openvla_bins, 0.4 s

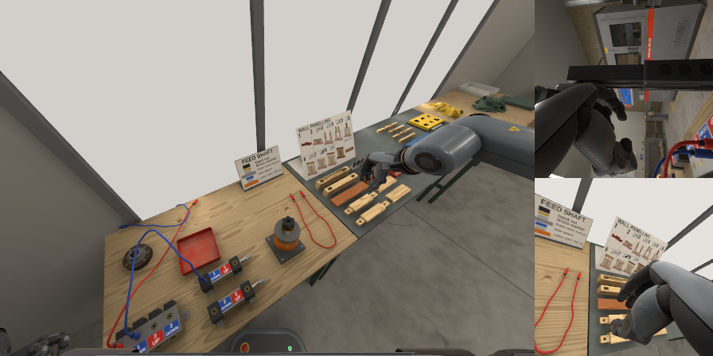R 308 12 544, 0 70 71, 0 -71 70, 27, tips 17 25 124, 25 68 124, 6 69 125, -15 69 121. L -448 389 397, 82 6 57, -55 -21 81, 15, tips 17 -25 108, 26 -68 109, 6 -44 75, -13 -40 67. Base. Camera 748, 0 -70 -71

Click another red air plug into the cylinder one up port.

128 128 128 128 128 128 73 128 128 128 128 128 128 128 128 128 128 128 128 128 128 128 128 128 128 158 128 154 140 130 101 140 128 128 128 128 128 128 128 128 128
